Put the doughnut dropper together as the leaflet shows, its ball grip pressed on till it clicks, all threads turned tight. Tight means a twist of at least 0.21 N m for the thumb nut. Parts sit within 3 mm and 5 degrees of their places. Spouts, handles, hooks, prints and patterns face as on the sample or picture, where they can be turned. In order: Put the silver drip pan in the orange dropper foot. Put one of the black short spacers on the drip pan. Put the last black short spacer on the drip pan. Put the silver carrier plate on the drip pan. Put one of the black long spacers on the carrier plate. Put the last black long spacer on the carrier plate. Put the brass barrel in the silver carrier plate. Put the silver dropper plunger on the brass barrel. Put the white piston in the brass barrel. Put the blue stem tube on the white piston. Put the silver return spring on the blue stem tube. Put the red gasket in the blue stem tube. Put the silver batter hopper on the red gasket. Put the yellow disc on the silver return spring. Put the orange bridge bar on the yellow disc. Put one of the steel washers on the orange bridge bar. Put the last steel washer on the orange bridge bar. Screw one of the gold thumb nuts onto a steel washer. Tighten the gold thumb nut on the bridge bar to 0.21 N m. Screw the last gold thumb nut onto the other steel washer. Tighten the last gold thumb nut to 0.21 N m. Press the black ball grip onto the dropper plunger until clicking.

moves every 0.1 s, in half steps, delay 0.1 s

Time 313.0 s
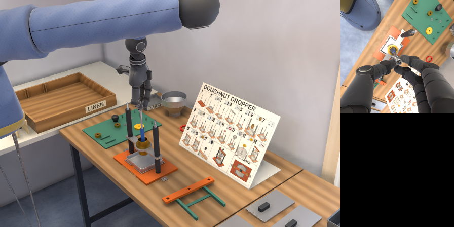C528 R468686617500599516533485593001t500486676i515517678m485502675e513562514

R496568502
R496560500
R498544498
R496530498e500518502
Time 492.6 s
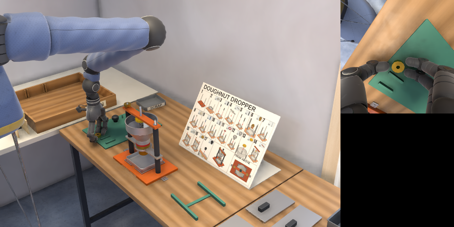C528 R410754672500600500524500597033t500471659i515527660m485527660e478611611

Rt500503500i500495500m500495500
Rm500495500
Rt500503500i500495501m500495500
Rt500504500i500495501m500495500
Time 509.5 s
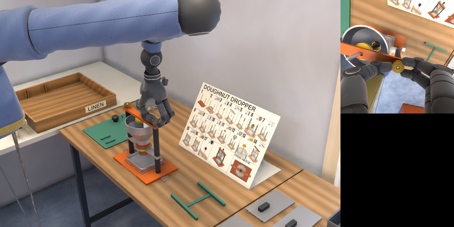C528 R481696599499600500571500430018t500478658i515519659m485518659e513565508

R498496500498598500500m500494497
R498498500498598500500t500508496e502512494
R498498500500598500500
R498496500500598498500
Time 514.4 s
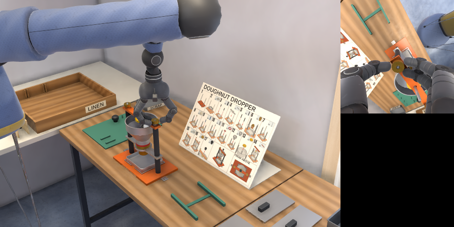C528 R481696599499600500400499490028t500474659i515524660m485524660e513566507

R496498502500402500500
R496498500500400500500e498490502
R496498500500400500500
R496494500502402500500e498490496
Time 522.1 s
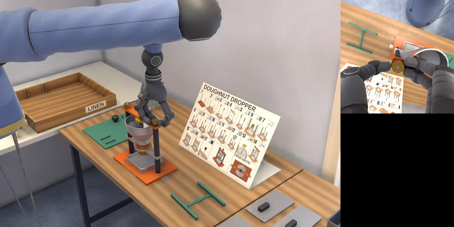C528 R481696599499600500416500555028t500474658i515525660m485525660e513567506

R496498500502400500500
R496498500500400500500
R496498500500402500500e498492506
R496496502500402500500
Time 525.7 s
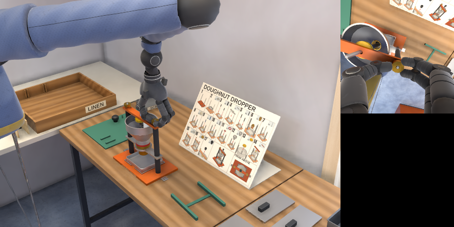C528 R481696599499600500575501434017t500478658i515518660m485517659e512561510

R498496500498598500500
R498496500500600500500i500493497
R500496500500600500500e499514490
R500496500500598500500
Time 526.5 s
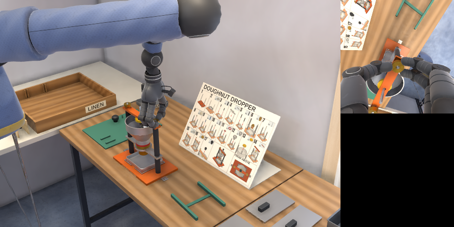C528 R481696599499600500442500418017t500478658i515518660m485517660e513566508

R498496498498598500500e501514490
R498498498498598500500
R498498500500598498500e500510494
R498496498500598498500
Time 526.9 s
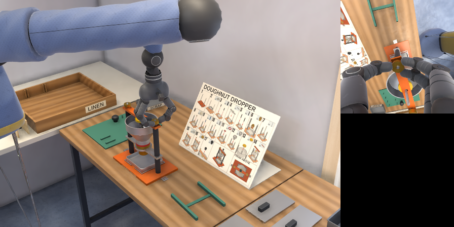C528 R481696599499600500402499478016t500478658i515518660m485517660e513568507

R498496498500598500500
R496498498500600500500e500512494
R496498498498600500500
R496496500498598500500
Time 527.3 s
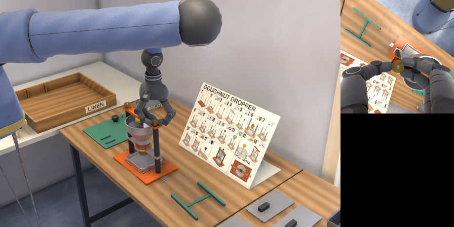C528 R481696599500600500413500549017t500478658i515518660m485517660e513570505

R496496500500598500500e499510490
R496498500500598498500
R496498500500598498500
R496496500500598500500e499514488
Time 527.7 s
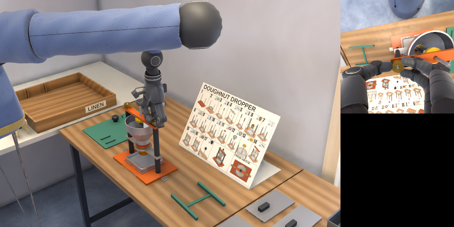C528 R481696599500600500467500594016t500478658i515517660m485517660e513572505

R496496500500598500500
R496498500498598500500e502508492
R496498500498598500500
R496498502500590500500
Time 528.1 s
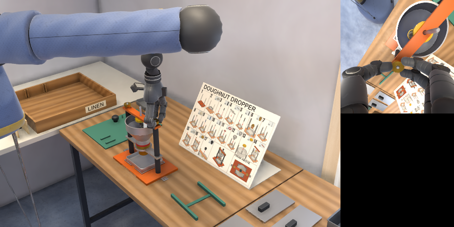C528 R481696599499600500538500592017t500478658i515518660m485517660e513574504

R496496502500574500500e500506492
R496496500500548500500
hold
R496496502500504500500
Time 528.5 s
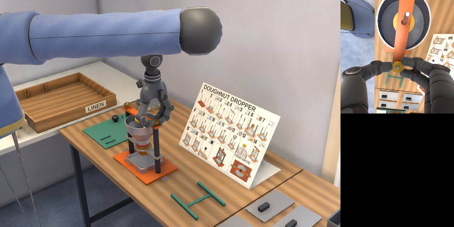C528 R481696599499600500575500566016t500478658i515517660m485517660e513576504

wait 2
Rt500504499i500497499m500497499
Rt500499500i500500501m500500501
R498496500500484500500t500498500i500502500m500502500
R498498500500460500500t500497499i500503499m500503499
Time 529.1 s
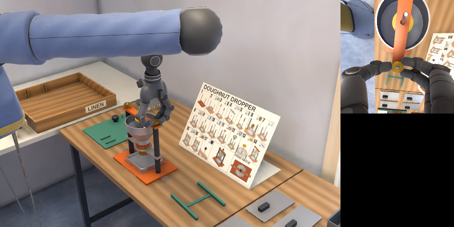C528 R481696599499600500575500566019t500477659i515518661m485518660e513576504

R496498500500434500500t500497499i500504499m500504499
R498498500500414500500t500496500i500506500m500506500e500490498
R498498500500404500500t500497500i500504500m500506500
R498496500500402498500t500500501
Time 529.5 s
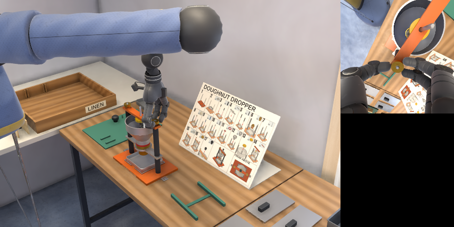C528 R481696599499600500532500595027t500473659i515523660m485522660e513575504

R498498500500402498500t500501500m500501500e500496498
R498498500500402500500t500502500
R498496500500402500500e500490496
R498496500502402500500
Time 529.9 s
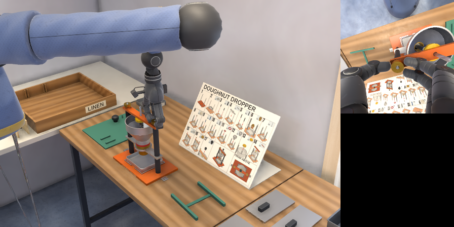C528 R481696599499600500460500592029t500474659i515524660m485525660e513573505

R496498500500402500500e500488500
R496498500500402500500
R498496502500402500500
R498496500500402500500e500494496
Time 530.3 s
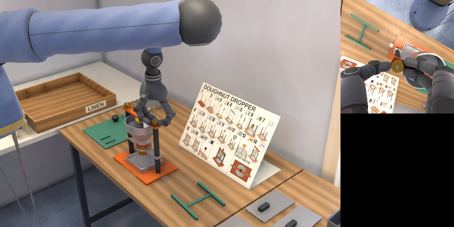C528 R481696599499600500409499542028t500474659i515524660m485525660e513570506

R498496500500402500500
R498496502502402500500e498490500
R496498502502402500500
R496498502500402500500
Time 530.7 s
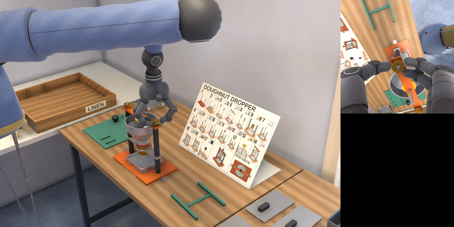C528 R482696599499600500404499471028t500474659i515524660m485525660e513568506

R496498500500400500500e498492504
R496496500500400500500
R496496500502402500500e498490498
R494496500502402500500
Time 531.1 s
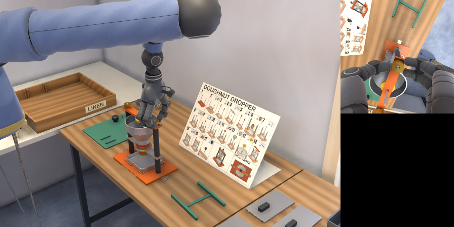C528 R481696599499600500449499414028t500474659i515524660m485525660e513566508

R496498500500402500500
R496498500500402500500e500492500
R496496500502402500500
R496496500502402500500e498488498
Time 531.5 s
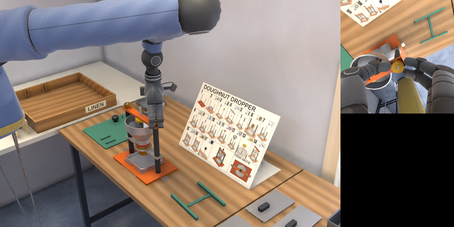C528 R481696599499600500519500402028t500474659i515524660m485525660e513564509

R496498498500402500500
R496496498500402500500
R496496498500402500500e498492500
R496498498500402500500
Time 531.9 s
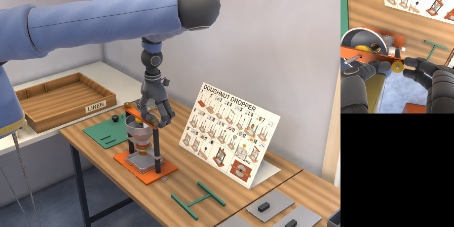C528 R481696599499600500579501439028t500474659i515524660m485525660e512561509

R496498500500404500500e500490498
R496496500502416500500
R498496500502436500500
R498498498500464500500
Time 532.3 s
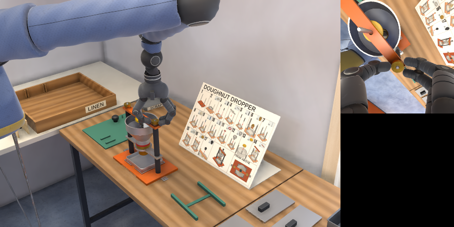C528 R481696599499600500600501500028t500474659i515524660m485525660e512559510

hold
hold
hold
Rt500505500i500495500m500496500
hold
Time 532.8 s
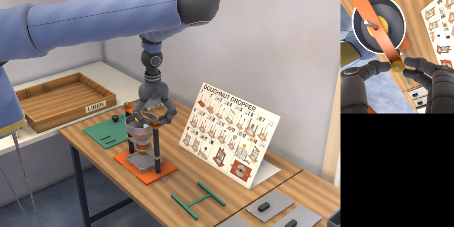C528 R481696599499600500599501510028t500474659i515524660m485525660e512559510

R496496500500502500500t500501500i500495500m500496500
R498496502500506500500t500498500i500495500m500496501e500498498
R498498502500526500500i500499500m500496501e500500498
R498498502500550498500m500495500
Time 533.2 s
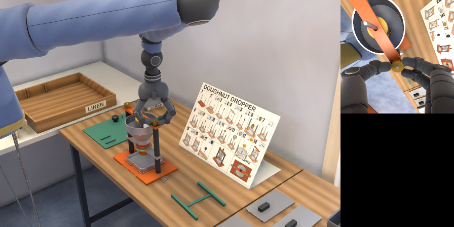C528 R481696599499600500600501506022t500475659i515519660m485520660e512558510

R496498500500574498500m500495500
R496496500500590500500t500504499i500497499m500498499e501514490
R496498500500596500500t500510496i500493497m500495497
R496498502500598500500t500514493i500489495m500491494
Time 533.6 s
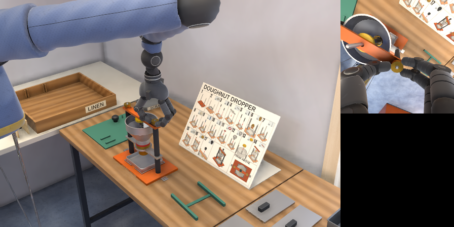C528 R481696599499600500587501451020t500475659i515518660m485517661e512560510

R496498502500598500500t500514493i500489495m500490494e501518490
R498496500498598500500t500513493i500489495m500488494
R498496500498598500500m500489495e502510492
R498496502500600500500
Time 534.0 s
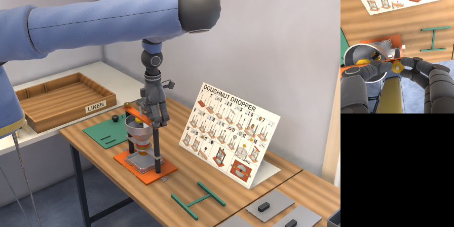C528 R481696599499600500533500406017t500478658i515517659m485517660e513563509

R498496500500598498500
R498496500500598498500e500512494
R498496500500598500500
R498496500500598500500
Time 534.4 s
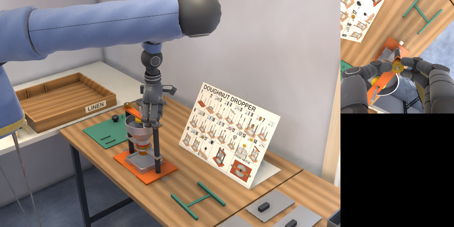C528 R481696599500600500462500408016t500478658i515517659m485517660e513565508

R498496500498600500500e502512492
R498496500498600500500
R498496500500598500500e499510490
R498496500500598500500
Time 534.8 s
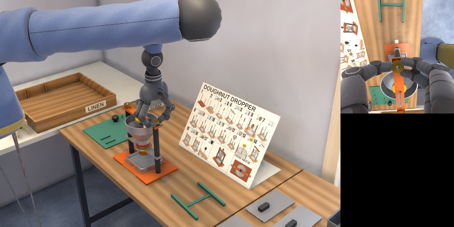C528 R481697599499600500410499457016t500478658i515517660m485517660e513568507

R498496500500598500500
R498496500500598500500e499512490
R498496500498600498500
R498496500498600498500
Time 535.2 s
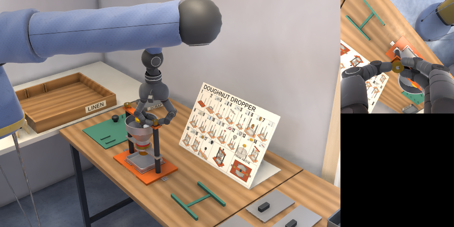C528 R481696599499600500404499528016t500478658i515517660m485517660e513570505

R498496500500598500500e499512488
R498496500500598500500
R498496500500600500500e500506492
R498496500498598500500
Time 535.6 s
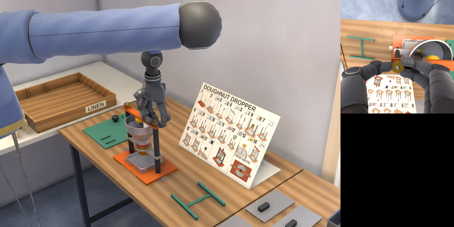C528 R481697599500600500447500585016t500478658i515517660m485517660e513572505

R496496500498598500500
R496496500500598500500e499514488
R496496500500600500500
R496496500498600500500e500510496
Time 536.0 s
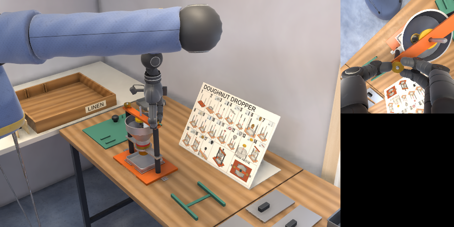C528 R481697599500600500517500599016t500478658i515517660m485517660e513574504

R496496500498592500500
R496496500500576500500
R498496500500554500500e500502492
R498496500500526500500
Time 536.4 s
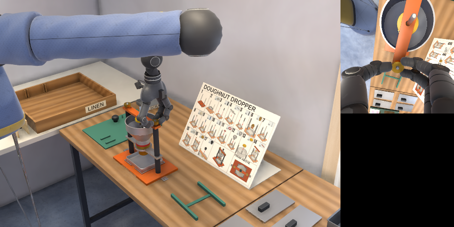C528 R481697599499600500571500570016t500478658i515516660m485517660e513576504

hold
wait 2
Rt500507497i500494498m500493497
R498496500500498500500t500501500i500499500m500499500
R498496498500478500500t500499500i500501500m500501500
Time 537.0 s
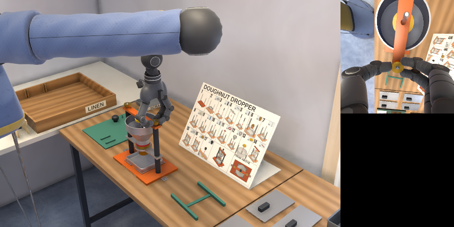C528 R481697599499600500575500566017t500477658i515516660m485517660e513576504

R498498498500454500500t500498500i500503500m500503500
R498498498500430500500t500497499i500504499m500504499
R498498500500414500500t500495499i500506499m500507499e500490498
R498496500500406500500t500497500i500506500m500505500
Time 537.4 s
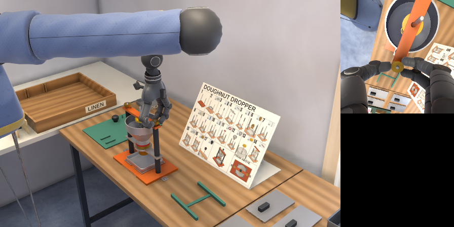C528 R481696599499600500551500586022t500475659i515520660m485519660e513576504

R496496500500404500500t500501500i500504500
R496496500500404500500t500502500e500492498
R498498500502404500500
R498496500502404500500
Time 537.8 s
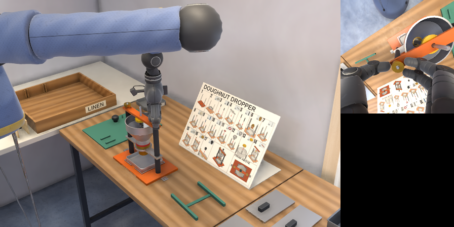C528 R481696599499600500483500599029t500473658i515525660m485524660e513573505

R498498500500404500500e500496498
R498496502500404498500
R498496502500404498500e500486502
R496498500500412500500
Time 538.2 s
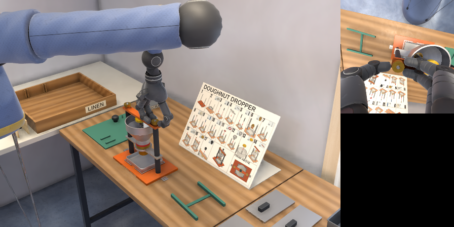C528 R482696599499600500423500564028t500474658i515525660m485524660e513572505

R496496500500428500500
R498496500500452500500
hold
R498498500500496500500
